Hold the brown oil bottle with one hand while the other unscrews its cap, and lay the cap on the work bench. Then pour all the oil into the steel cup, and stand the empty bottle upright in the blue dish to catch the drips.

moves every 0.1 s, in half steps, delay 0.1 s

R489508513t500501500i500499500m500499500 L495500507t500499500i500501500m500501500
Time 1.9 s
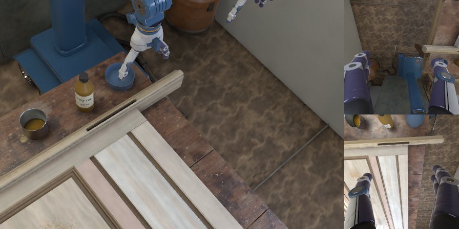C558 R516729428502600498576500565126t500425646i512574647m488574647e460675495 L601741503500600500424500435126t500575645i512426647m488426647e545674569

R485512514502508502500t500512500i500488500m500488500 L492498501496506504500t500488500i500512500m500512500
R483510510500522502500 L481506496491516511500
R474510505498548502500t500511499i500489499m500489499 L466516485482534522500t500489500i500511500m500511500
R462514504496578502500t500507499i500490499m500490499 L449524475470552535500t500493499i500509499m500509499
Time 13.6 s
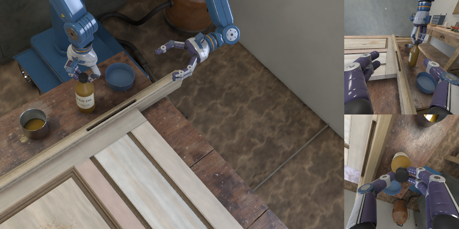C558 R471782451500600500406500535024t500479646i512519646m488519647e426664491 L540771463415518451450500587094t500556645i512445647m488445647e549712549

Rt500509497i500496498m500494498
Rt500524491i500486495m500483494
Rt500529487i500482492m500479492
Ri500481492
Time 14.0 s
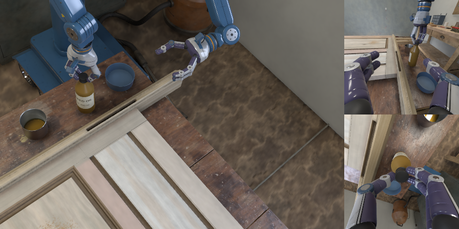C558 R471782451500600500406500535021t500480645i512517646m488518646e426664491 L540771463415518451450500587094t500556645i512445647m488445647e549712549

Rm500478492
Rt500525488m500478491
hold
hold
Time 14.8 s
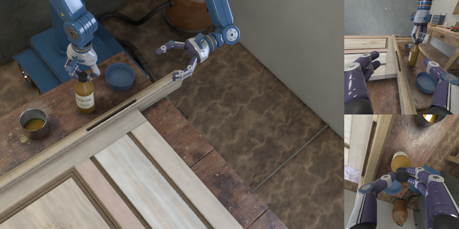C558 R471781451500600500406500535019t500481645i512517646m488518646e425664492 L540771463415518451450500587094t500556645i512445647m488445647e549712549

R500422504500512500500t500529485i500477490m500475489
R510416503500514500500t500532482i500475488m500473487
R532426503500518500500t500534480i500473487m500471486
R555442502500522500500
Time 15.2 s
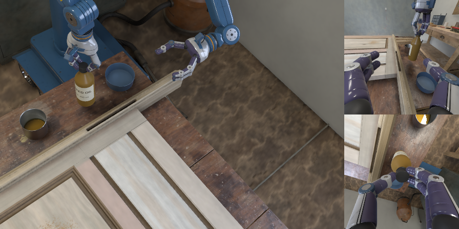C558 R473764451500600499410500544019t500482645i512517646m488518646e425657502 L540771463415518451450500587094t500556645i512445647m488445647e549712549

R573458502500520500500
R583470503500516500500
R585482505502512498500
R587486505502508498500
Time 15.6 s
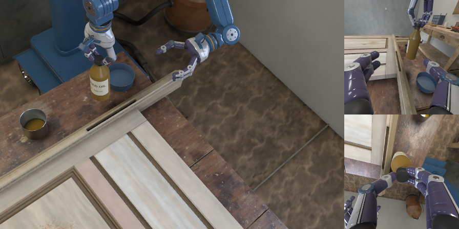C558 R487757451499600499416500554018t500482644i512517646m488518646e438656508 L540771463415518451450500587094t500556645i512445647m488445647e549712549

R587490505500504498500
R587492505
R583494505500498498500
R573496506502496498500
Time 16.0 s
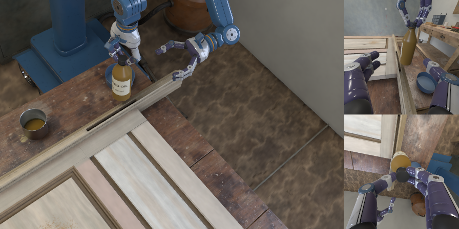C558 R505755451499600499418500558018t500482644i512517646m488518646e454661511 L540771463415518451450500587094t500556645i512445647m488445647e549712549

R559496506502496498500
R545496505500496498500
R531496505500496498500
R517496506
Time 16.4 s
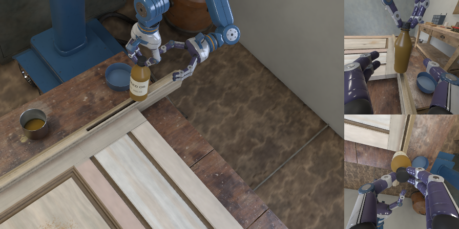C558 R519754451499600500417500556018t500482644i512517646m488518646e464667511 L540771463415518451450500587094t500556645i512445647m488445647e549712549

R506496503
hold
Rt500533481i500472486m500470485
hold
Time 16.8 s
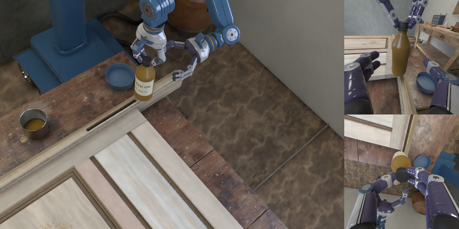C558 R521754451500600500416500555018t500482644i512517646m488518646e465668511 L540771463415518451450500587094t500556645i512445647m488445647e549712549

hold
hold
L480500498498500500500t500498500i500502500m500502500
L465502488498500498500t500496500i500505500m500505500
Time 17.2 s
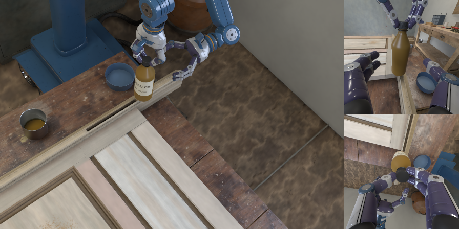C558 R521754451500600500416500555018t500482644i512517646m488518646e465668511 L540771463415518451450500587094t500556645i512445647m488445647e549712549

L445506476496500496500t500488501i500507501m500507501
L436506469496498496500t500495500i500504500m500504500
L432506469496498496500t500498500i500503500m500503500
L443504474496500498500i500504500m500504500
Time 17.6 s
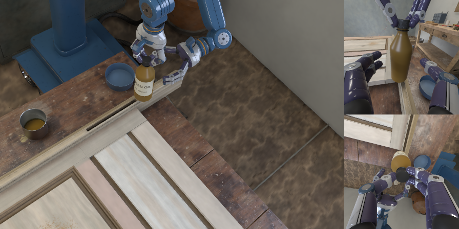C558 R521754451500600500416500555018t500482644i512517646m488518646e465668511 L531773457415518450450503586081t500548646i512450647m488450647e544713545

L456502485496500498500t500501500
L471500493t500498500i500503500m500503500
L484496500t500492500i500507500m500507500
L490496505t500498500i500501500m500501500
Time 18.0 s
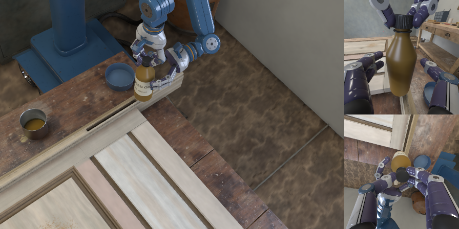C558 R521754451500600500416500555018t500482644i512517646m488518646e465668511 L523774452416518449450506586079t500550646i512453647m488453647e538714543

Lt500489499i500509499m500509499
Lt500499500i500504500m500504500
Rt500532482 Lt500496500i500505500m500505500
Lt500495500i500505500m500505500
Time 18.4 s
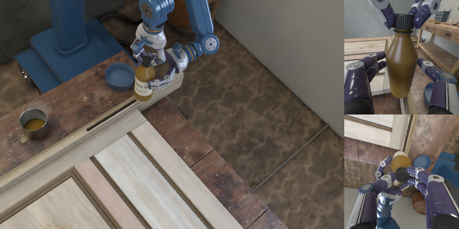C558 R521754451500600500416500555018t500482644i512517646m488518646e465668511 L522774452416518449449506586064t500541645i512460646m488460646e538714542

Lt500495500i500505500m500505500
Lt500495500i500505500m500505500
Lt500493499i500506499m500506499
Lt500477495i500517497m500517497
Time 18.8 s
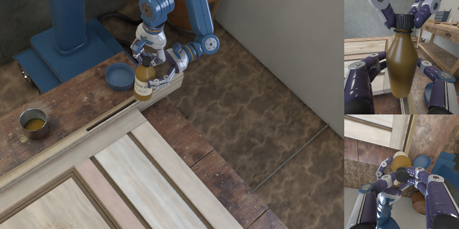C558 R521754451500600500417500555018t500482645i512517646m488518646e465668511 L522774452416518449449506586059t500539645i512463647m488463647e538714542

Lt500464488i500528493m500527493
Lt500461485i500530491m500530491
Lt500461485i500532491m500532491
hold
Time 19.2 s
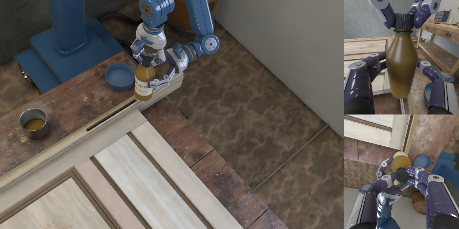C558 R521754451500600500417500555018t500482645i512517646m488518646e465668511 L522774452416518449449506586055t500536645i512464646m488464646e538714542

hold
R497498506t500517493i500485494m500484494
Rt500499500i500499500m500499500
Rt500498500i500502500m500502500
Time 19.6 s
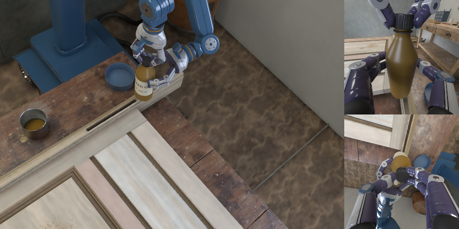C558 R521754451500600500417500555019t500481645i512517646m488518646e465668511 L522774452416518449449506586055t500536645i512464646m488464646e538714542

Rt500497500i500504500m500504500
Rt500495500i500508500m500507500
Rt500494500i500509500m500508500
Ri500505500m500505500
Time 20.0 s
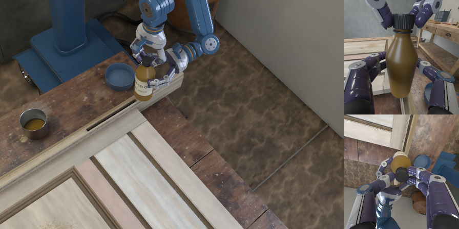C558 R521754451500600500417500555027t500477645i512521646m488522646e465668511 L522774452416518449449506586055t500536645i512464646m488464646e538714542

Rt500498500m500502500
R496498504498502496500
R494498505495508490500
R492498505495510490500
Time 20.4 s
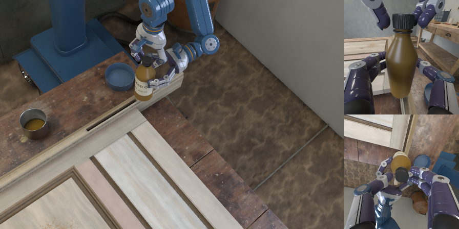C558 R521754451500600499417501555037t500473645i512526646m488526647e465667511 L522774452416518449449506586055t500536645i512464646m488464646e538714542

hold
hold
R498498504
Rt500504500i500496500m500495500
